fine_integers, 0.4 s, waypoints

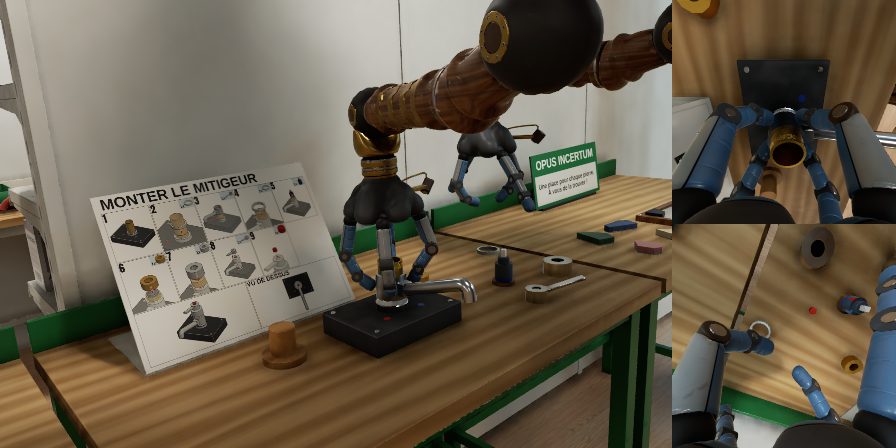R 565 -355 134, -1 0 -100, 38 92 -1, 42, tips 0 -32 165, 144 0 159, 0 30 165, -142 0 161. L 497 52 87, -5 -1 -100, -77 -64 4, 50, tips 0 35 179, 33 0 177, -2 -34 177, -37 1 178. Base. Camera -145 758 427, 72 -66 -24, -69 -72 -7
56530,-35526,13389,-6132,-30700,54,4214,0,-3171,16508,14367,-11,15949,26,3003,16516,-14245,-10,16078,49667,5247,8695,28181,-13194,-674,4989,0,3538,17851,3303,40,17670,-166,-3411,17702,-3716,133,17840,0,0,0

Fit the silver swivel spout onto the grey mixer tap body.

59396,-40292,5613,-6767,-30672,8,5227,0,-3605,16537,14567,-11,15749,26,3591,16564,-14645,-10,15778,49832,6003,14321,28174,-13191,-698,6506,0,4260,17924,4103,40,17870,-55,-4166,17891,-4322,-30,17888,-6,5,2
